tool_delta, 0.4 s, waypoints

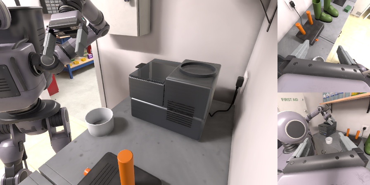R -711 40 411, 96 7 28, 29 -8 -95, 94. L -222 117 442, -4 71 -71, -98 11 17, 94. Camera 479, -1 50 86, 100 2 0

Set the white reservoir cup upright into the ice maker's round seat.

R500500500 L470487550537498464500
